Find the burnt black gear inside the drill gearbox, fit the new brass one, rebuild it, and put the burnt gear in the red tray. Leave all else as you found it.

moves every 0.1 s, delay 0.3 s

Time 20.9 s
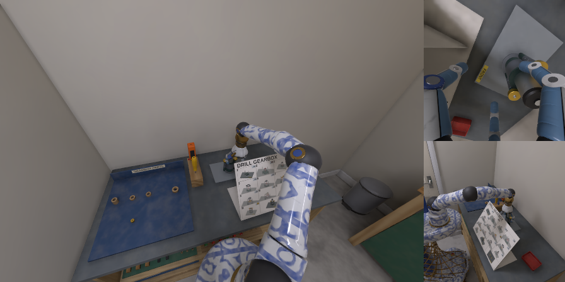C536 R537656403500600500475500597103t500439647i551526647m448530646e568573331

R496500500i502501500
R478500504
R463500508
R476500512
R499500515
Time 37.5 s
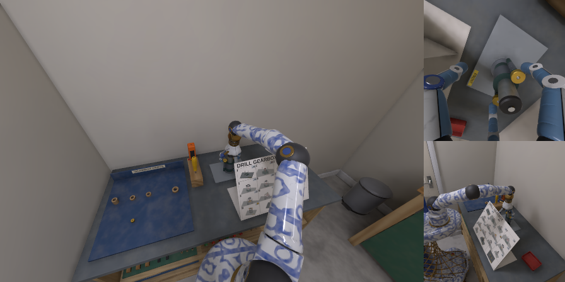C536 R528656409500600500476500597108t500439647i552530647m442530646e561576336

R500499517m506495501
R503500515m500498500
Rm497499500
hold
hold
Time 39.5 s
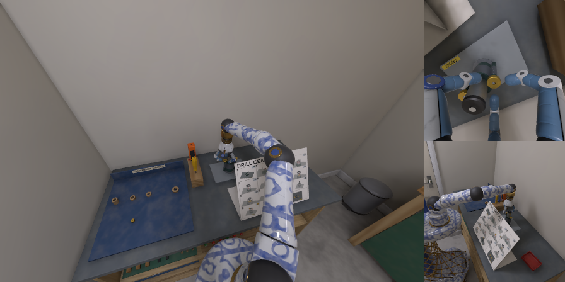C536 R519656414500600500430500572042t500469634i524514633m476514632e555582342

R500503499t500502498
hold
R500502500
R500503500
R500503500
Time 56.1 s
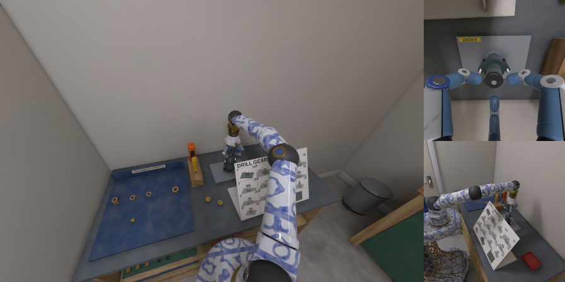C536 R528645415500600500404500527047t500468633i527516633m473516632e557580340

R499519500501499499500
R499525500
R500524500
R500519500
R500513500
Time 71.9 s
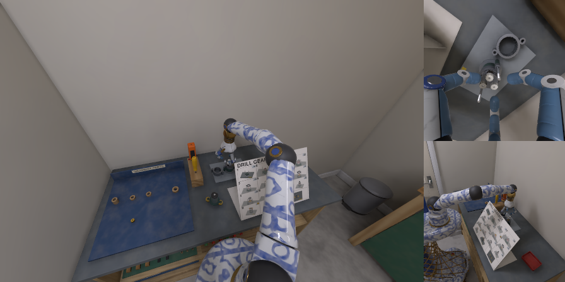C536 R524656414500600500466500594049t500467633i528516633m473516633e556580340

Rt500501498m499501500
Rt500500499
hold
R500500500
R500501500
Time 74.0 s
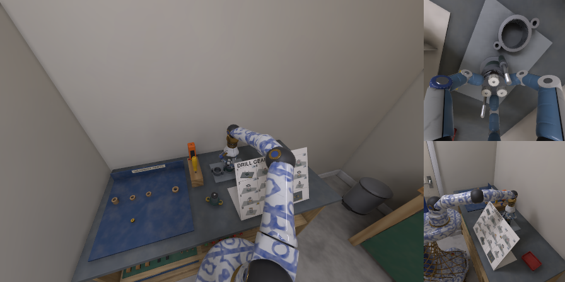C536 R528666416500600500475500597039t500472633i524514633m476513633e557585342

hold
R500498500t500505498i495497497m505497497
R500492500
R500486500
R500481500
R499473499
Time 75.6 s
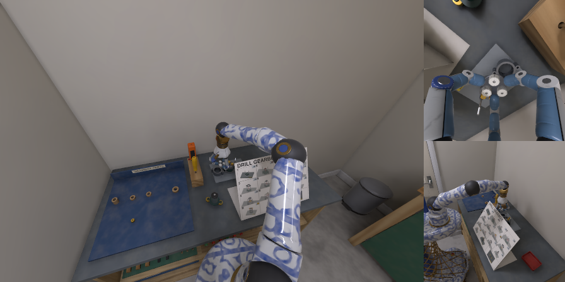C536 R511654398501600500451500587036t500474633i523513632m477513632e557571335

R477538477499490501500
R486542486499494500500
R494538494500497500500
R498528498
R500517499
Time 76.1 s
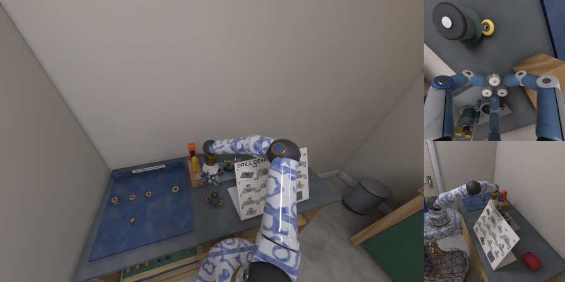C536 R496671384500600500432500573036t500474633i523513632m477513632e554572337

R501509500t500502499i497499499m502498499
Rt500501500i499500500m501500500
R500500500t500499500i501500500m499500500
Rt500498500i502501500m498501500
Rt500497500i503501500
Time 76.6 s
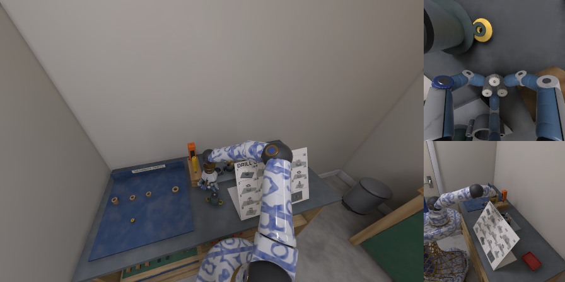C536 R495682383500600500431500572036t500474633i523513632m477513632e552579341

Rt500495500i504502500m496502500
Rm497502500
hold
hold
hold
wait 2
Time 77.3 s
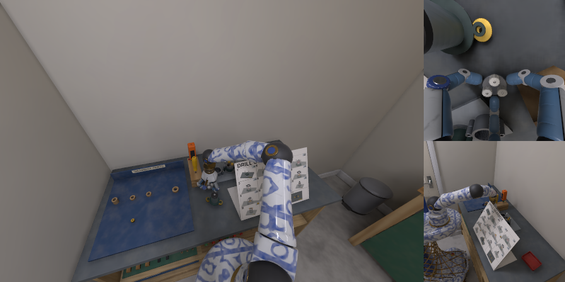C536 R495682383500600500431500572047t500469633i527516633m473516633e552579341

R500490500
R501478500
R503464502500499500500
R507456506500497500500t500502500i498499500m502499500
R516458517500492500500t500507500i493496500m507496500
R527467527499487500500t500511500i490495500m510494500
R535477535499484500500t500506500i496498500m504497500
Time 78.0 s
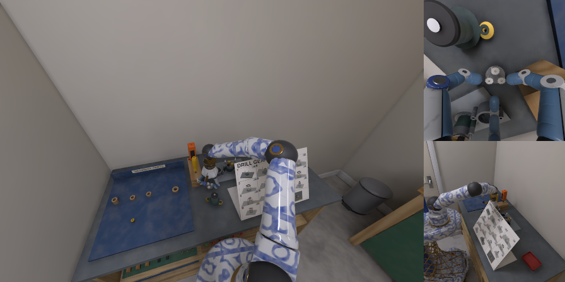C536 R496671383500600501430500572047t500469633i527515633m473516632e553575338

R537484538500483500500t500504500i496497500m504497500
R538488539500483500500t500499499i499499499m501499499
R539489539500483499500t500501498i496497498m504498498
R538489538500483499500t500502500i498499500m502499500
R534491534501484499500t500501499i498499499m502499499
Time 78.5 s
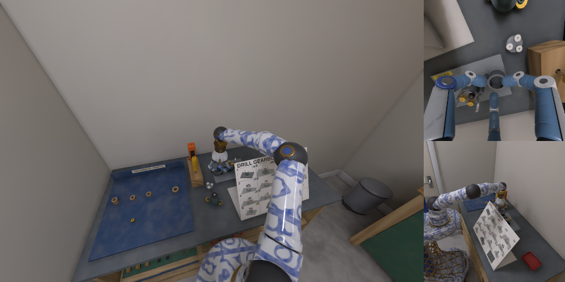C536 R511657399499600500415499552028t500478633i519511633m481511633e560575336

R524501524501489499500t500501501i500500501m500500501
R514510514501494499500t500501500i499499500m501500500
R506509507t500503499i496498498m504498498
R502504502500499500500t500501501i501501501m500500501
Rt500500501
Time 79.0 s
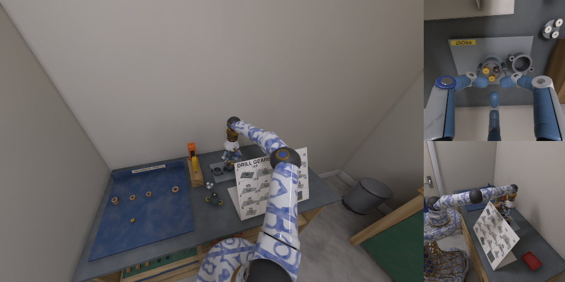C536 R527654415499600500404500529024t500479632i517510632m483510632e560584340

hold
R499500499
R494503495
R490507491501500499500
R490514492
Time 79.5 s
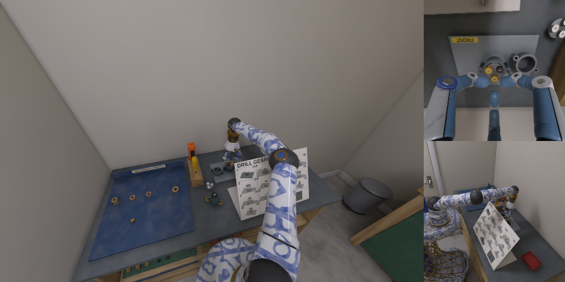C536 R528656416500600500404500527023t500480633i517510633m483510633e560586341

R494520495
R497523498
R499521499
R500516499
R501511500t500503500i497498500m503499500
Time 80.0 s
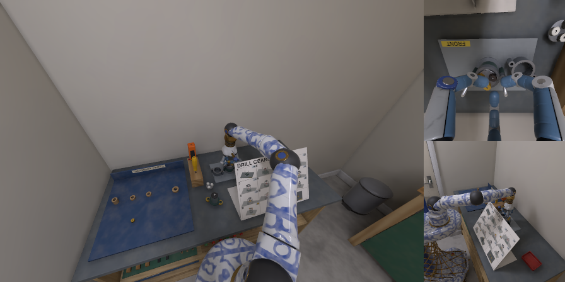C536 R524663413501600500404501527023t500480633i518510633m483510633e561586341

R501505501t500505500i495497500m505497500
R501501501t500505500
Rt500505500i495497500m505497500
Rt500500499i499499499m501499499
Rt500502498i497498497m504497497
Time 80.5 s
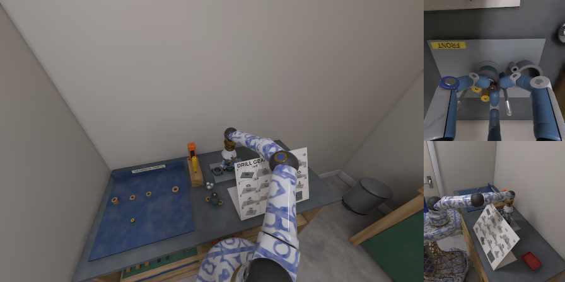C536 R524669413501600500404500527017t500484633i515508633m486508633e562590342

R500499500t500502497i497498497m504497496
R500496500t500503498m504497497e498495499
R500491500i498499500m503497499
R500485500m502497499
R500479500
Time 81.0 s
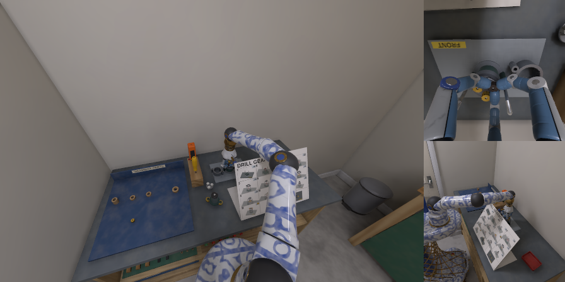C536 R525669413500600500404500527012t500485632i511506631m488508632e562590342

R500467500i498499499m503497498
R500455500500499500500
R499447499i498499498m503497497
R496445496500499500500m504497497
R486452486499496500500t500503499i498498498m504496497
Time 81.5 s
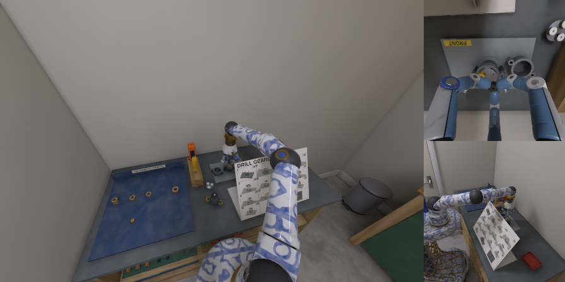C536 R525657413500600501404500527012t500485632i511506632m488507633e561585340

R475463476499492500500
R465479467500489500500
R460491463500488500500t500504498
R458497460499487500500
R458498460499487500500
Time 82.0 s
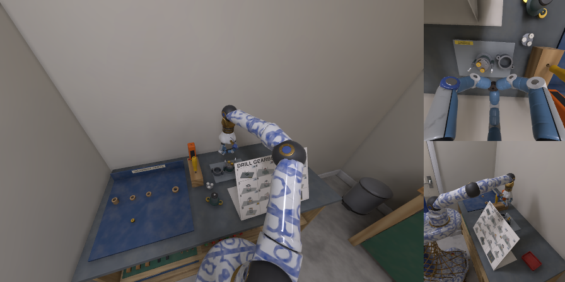C536 R517633406500600501402500519011t500485633i511506631m488507632e558573336

R458498460499487500500
R458498460499487500500
R458499460499487501500
R458501461499487501500
R463514466499489501500
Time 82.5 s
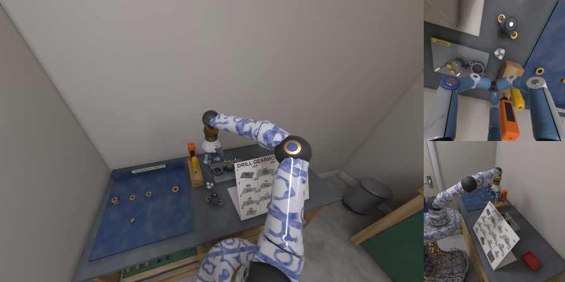C536 R495631386501600501400501496011t500485633i511506631m488507632e556565331

R470529472499491500500
R483544484499494500500
R493553493
R499557499
R500557500
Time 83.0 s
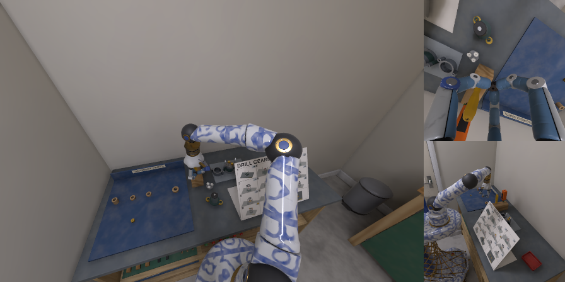C536 R477639368501600500403501477011t500485633i511506631m488507632e549563332

R500557500
R500555500501500501500
R501548500
R500539500
R500526500i498499499m503495498
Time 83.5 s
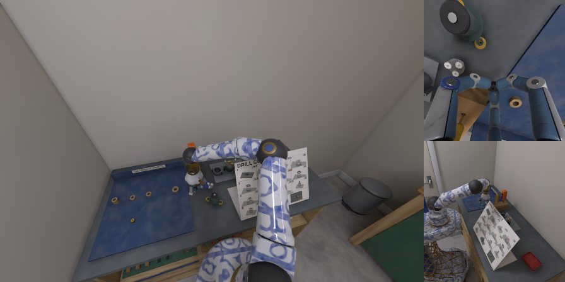C536 R476669368501600500403501476011t500485633i511506631m488507632e546575340

R500515500t500503498m502497498
Rt500501499i499500499m501499499
Rt500499500i501500500m500501500
Rt500499500i502501500m499501500
Rt500498500i502501500m498501500
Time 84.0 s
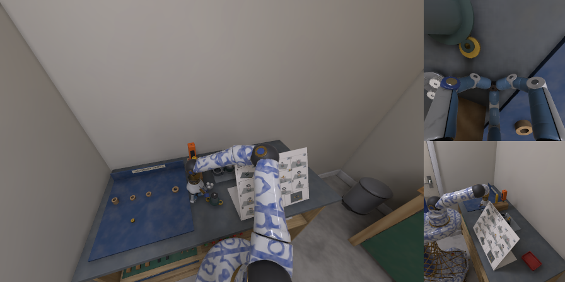C536 R476684368500600500403501476011t500485633i511506631m488507633e544583345

R500499500t500497500i502501500
Rt500495499i505503500m496502499
Rt500497500i505503501
hold
R500499500m498501500
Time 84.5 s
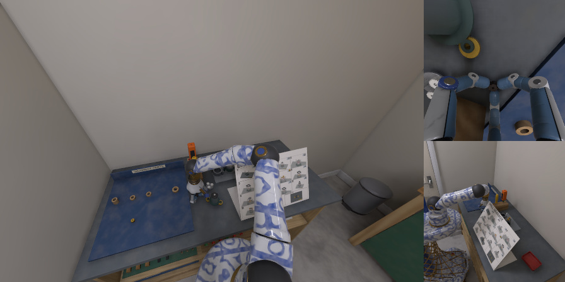C536 R476684368500600501403500476017t500481633i513507631m486508633e544583345

R500493500
R501484500
R503474501500501500500
R504466502500503500500
R506463503499504500500
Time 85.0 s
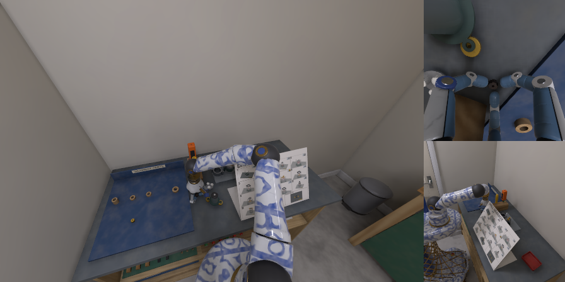C536 R476682368500600501403500476025t500479633i517510632m482510632e544583344

R507465503499505500500
R507473503499505500500
R505483503500504500500
R503492502
R501497501
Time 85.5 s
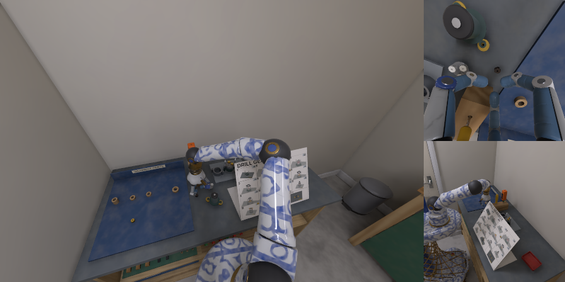C536 R478665369500600500402500482025t500479633i517510632m482511632e548574339

hold
hold
hold
B500505504
B499513512
B498523521
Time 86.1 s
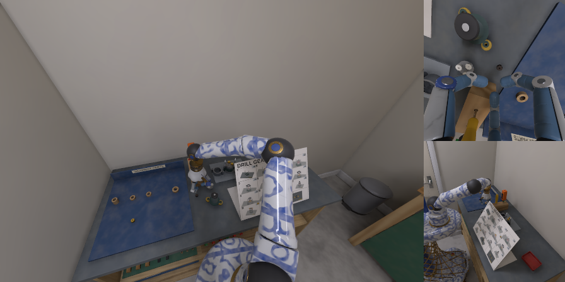C536 R480662370500600500401500484025t500479633i517510632m482511632e550572338

B498531529
B497539536
B496544541
B496548544
B496550546
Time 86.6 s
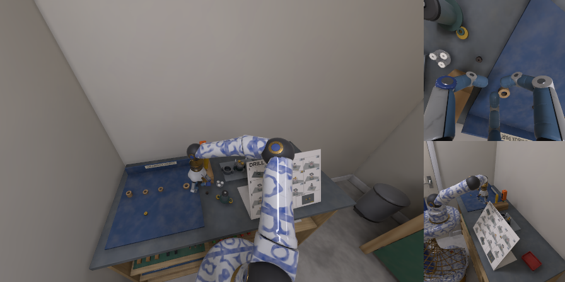C536 R479662370500600500401500484025t500479633i517510632m482511632e552572338

R500500500 B496550545
B496547543
B496543539
B497537534
B498529526
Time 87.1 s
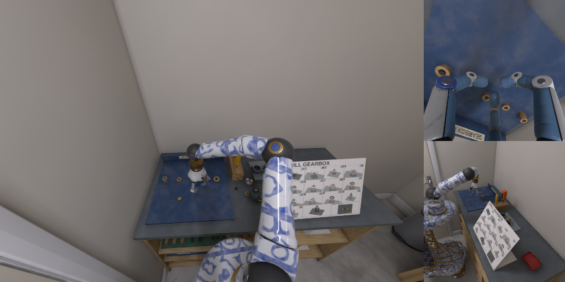C536 R480662370500600500401500484025t500479633i517510632m482511632e554572338

B499520518
B500509508
hold
hold
hold
